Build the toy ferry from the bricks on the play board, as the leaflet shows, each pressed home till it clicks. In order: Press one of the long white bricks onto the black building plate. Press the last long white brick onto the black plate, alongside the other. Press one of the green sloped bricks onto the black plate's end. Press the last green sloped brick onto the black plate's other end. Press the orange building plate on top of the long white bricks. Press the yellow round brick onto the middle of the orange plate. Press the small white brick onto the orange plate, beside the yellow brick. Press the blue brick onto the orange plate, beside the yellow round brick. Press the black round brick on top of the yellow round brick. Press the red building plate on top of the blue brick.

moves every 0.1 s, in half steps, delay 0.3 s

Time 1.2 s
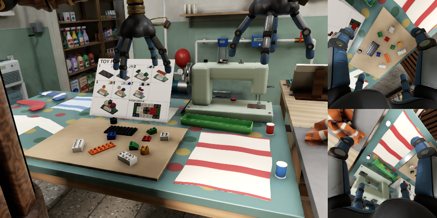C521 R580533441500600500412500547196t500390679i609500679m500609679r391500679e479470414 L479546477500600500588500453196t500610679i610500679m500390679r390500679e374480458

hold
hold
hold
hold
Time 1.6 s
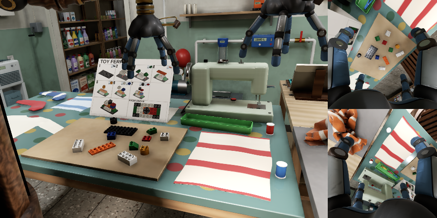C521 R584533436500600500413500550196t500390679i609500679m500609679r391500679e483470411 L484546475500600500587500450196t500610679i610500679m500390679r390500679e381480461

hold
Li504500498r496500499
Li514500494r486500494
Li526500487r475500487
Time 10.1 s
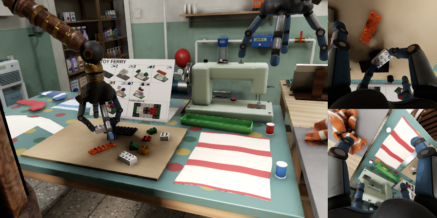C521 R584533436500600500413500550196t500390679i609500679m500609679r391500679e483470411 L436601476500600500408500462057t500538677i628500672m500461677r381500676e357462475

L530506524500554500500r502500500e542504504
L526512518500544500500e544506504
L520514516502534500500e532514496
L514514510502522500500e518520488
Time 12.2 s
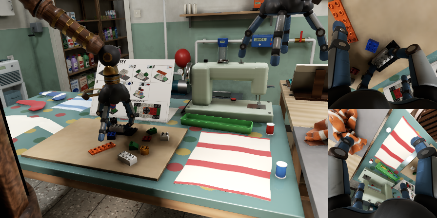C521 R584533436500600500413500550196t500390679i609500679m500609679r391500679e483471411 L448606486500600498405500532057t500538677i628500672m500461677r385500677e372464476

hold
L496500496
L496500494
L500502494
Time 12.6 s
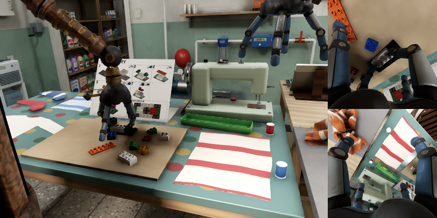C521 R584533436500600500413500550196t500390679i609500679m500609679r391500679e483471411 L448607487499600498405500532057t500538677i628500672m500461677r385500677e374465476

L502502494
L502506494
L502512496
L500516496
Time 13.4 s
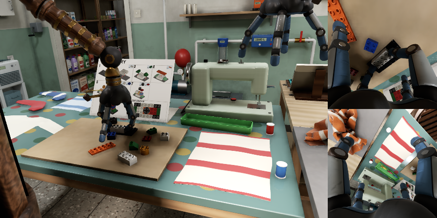C521 R584533436500600500413500550196t500390679i609500679m500609679r391500679e483470411 L448609487499600498405500532057t500537677i628500672m500461677r385500677e374466475

L500522494
hold
hold
hold
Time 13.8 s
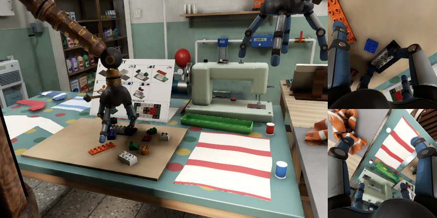C521 R584533436500600500413500550196t500390679i609500679m500609679r391500679e483470411 L448609487499600498405499531057t500538677i628500672m500462676r385500677e375466475

L500508496t500490496i501500500m500515495
L500498496t500499500m500501500
L500498498t500501500m500499500
Lt500501500i500500501m500499500
L500498496t500501500i498500502m500499500
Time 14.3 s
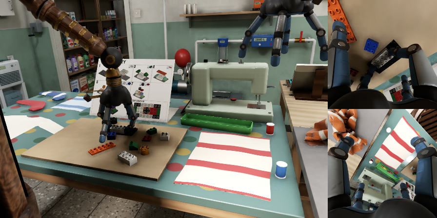C521 R584533436500600500413500550196t500390679i609500679m500609679r391500679e483471411 L448609487499600498405499532058t500539677i628500672m500462677r385500677e375466475

L500494494t500502500i501500500m500498500r498500499
L500480494t500503500m500498500
L502468492500502500500
L504466482500504500500t500503500i507500495m500497500r488500494e496480514
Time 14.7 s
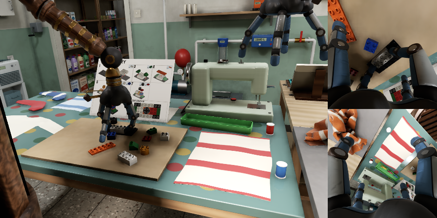C521 R584533436500600500413500550196t500390679i609500679m500609679r391500679e483471411 L448608487499600498405500532063t500541678i627500672m500459677r385500677e374466475

L508472466500508500500t500503501i507500495m500496501r481500489
L516484446500512500500t500503501i513500490r483500490
L522492426500516500500i510500492m500497502r486500491
L526496410502520500500r490500493
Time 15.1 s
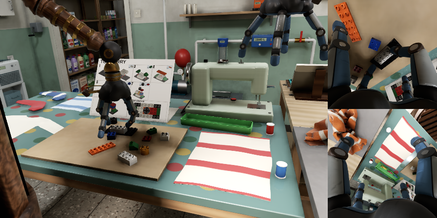C521 R584533436500600500413500550196t500390679i609500679m500609679r391500679e483471411 L449602484499600498406500534068t500544678i629500671m500456677r378500673e372463477

L528500402502522500500t500501501i507500495r492500494
L530502400500522500500t500501500r493500495
L528502400500522500500t500501500e540514490
L528502402500522500500i507500494
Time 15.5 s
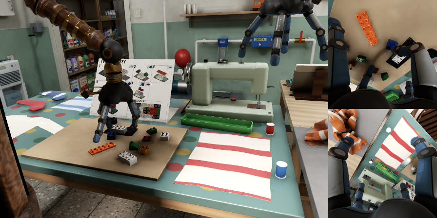C521 R584533436500600500413500550196t500390679i609500679m500609679r391500679e483470411 L454601468499600499411500546074t500547678i635500667m500453679r360500662e374463477

L526504406500522500500r499500499
L522506420500518500500
L518506436500514498500
L512506456500510498500i501500499
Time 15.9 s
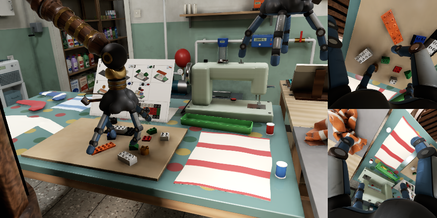C521 R584533436500600500413500550196t500390679i609500679m500609679r391500679e483470411 L460602444499600499422500562076t500548679i644500659m500453679r354500658e383468473

L506504472500506500500
L504502484
L502502490500502498500
L500500494
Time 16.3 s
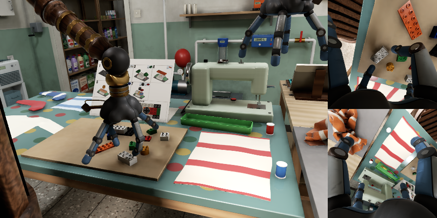C521 R584533436500600500413500550196t500390679i609500679m500609679r391500679e483470411 L463603433500600500427500568076t500548679i645500658m500453679r354500657e388471470

hold
hold
hold
hold
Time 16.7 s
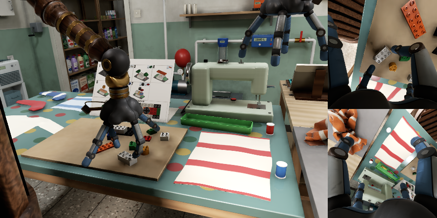C521 R584533436500600500413500550196t500390679i609500679m500609679r391500679e483470411 L464603432500600500428500569076t500548679i645500659m500453679r354500657e388472470

hold
L500512500
L502524500t500498500m500503500
L502526498500498500500t500495500m500506500
L500522498
L498512498t500495500m500505500
L498502498t500499500m500503499
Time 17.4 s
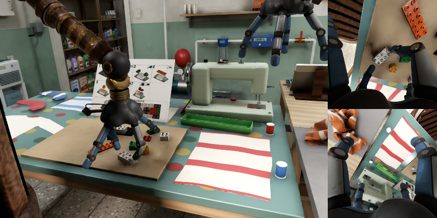C521 R584533436500600500413500550196t500390679i609500679m500609679r391500679e483470411 L464607432500600500428500569073t500547679i645500659m500454679r354500657e389474468

Lt500494498i499500501m500509497r504500503
Lt500491497i495500504m500515495r507500506
L500494498t500494498i490500508m500509497r508500506
L500486500t500492497m500511496r508500506
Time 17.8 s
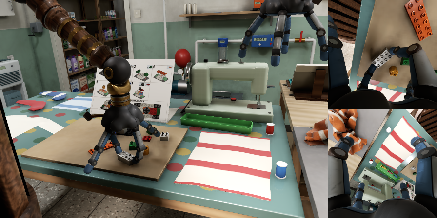C521 R584533436500600500413500550196t500390679i609500679m500609679r391500679e483470411 L464609432500600500427500568063t500542679i645500659m500459679r354500657e390475467

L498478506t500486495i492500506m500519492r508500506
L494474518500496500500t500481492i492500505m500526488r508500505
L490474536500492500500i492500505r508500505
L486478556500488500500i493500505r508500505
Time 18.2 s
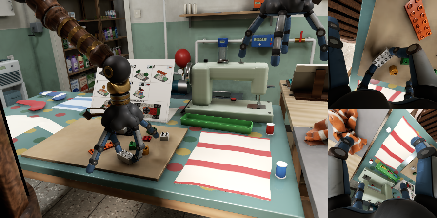C521 R584533436500600500413500550196t500390679i609500679m500609679r391500679e483470411 L464608432500600500427501568059t500541678i637500665m500462678r362500664e389474468

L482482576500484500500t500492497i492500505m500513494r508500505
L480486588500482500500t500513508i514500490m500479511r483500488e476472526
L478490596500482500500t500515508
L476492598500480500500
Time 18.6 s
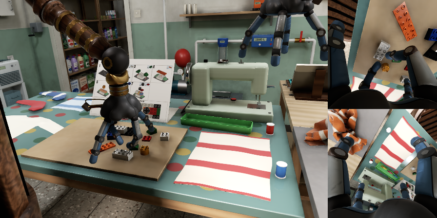C521 R584533436500600500413500550196t500390679i609500679m500609679r391500679e483470411 L462603441500600500423500564020t500523671i628500671m500484668r372500670e384470472

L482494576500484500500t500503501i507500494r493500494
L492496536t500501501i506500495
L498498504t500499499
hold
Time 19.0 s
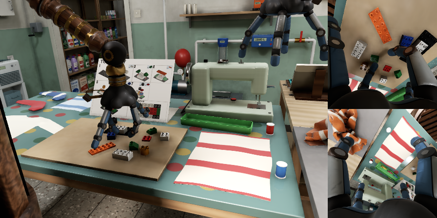C521 R584533436500600500413500550196t500390679i609500679m500609679r391500679e483471411 L458601461500600499415501552051t500536678i640500663m500466678r356500660e378465477

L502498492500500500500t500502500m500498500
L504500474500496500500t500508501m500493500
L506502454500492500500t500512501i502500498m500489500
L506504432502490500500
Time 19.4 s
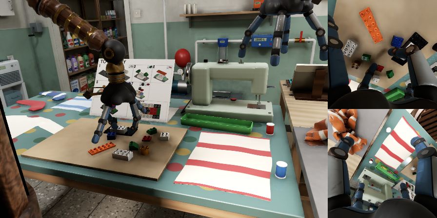C521 R584533436500600500413500550196t500390679i609500679m500609679r391500679e483471411 L456600466501600499413501550052t500535678i644500659m500464679r354500657e376464477

L506504420502488500500
L508506420500488500500
L508508434500490502500i503500497
L506508452
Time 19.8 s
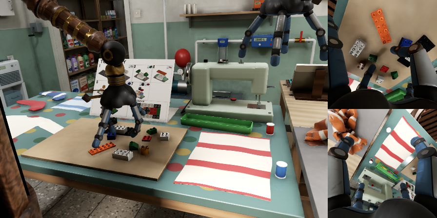C521 R584533436500600500413500550196t500390679i609500679m500609679r391500679e483471411 L458601458501600499411501545072t500546679i644500659m500455679r354500657e376467474

L504506470500496500500
L500504484
L500504490
L500500494
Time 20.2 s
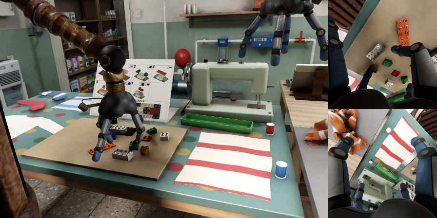C521 R584533436500600500413500550196t500390679i609500679m500609679r391500679e483471411 L459603443500600500408500538076t500548679i644500660m500452679r354500657e377474468

L500498496502500500500
hold
hold
hold
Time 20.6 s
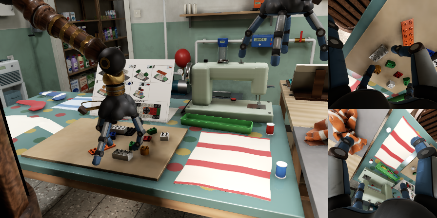C521 R584533436500600500413500550196t500390679i609500679m500609679r391500679e483471411 L459604441500600500407500537076t500548679i644500660m500452679r354500657e377475467

L500504492500502500500
L498510484
L498516484500502500500
L500518488t500497500i502500498m500503500
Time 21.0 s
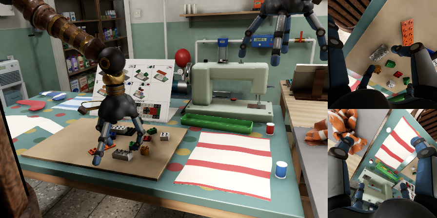C521 R584533436500600500413500550196t500390679i609500679m500609679r391500679e483471411 L459604441500600500407500537076t500548679i644500660m500452679r354500657e377475467

L500518494t500495500m500505500
L500516498t500495500m500505500
L500510498t500495500m500505500
Lt500495499i502500498m500507498r502500502
